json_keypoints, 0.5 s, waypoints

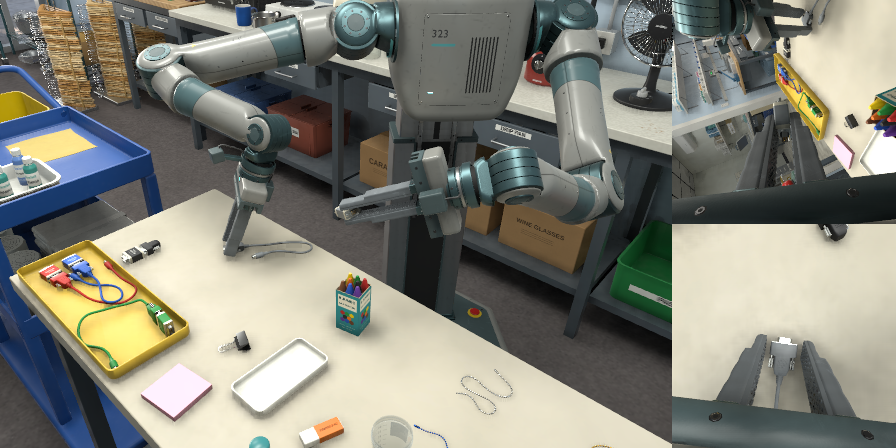R 391 -516 21, 7 -37 -93, -98 -19 0, 41. L 587 -274 215, -21 -91 -35, 18 31 -93, 15. Camera 1348 -316 680, -84 2 -54, 3 100 0
{"right": {"points": [382.3, -471.7, 131.9, 420.5, -510.2, 20.6, 360.7, -521.8, 20.8]}, "left": {"points": [612.4, -164.5, 256.7, 590.3, -268.6, 198.7, 583.9, -279.6, 231.2]}}

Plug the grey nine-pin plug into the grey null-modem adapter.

{"right": {"points": [382.0, -471.9, 128.7, 400.7, -514.1, 17.5, 380.2, -518.1, 17.5]}, "left": {"points": [612.1, -164.3, 256.9, 588.7, -270.9, 205.9, 585.0, -277.1, 224.6]}}
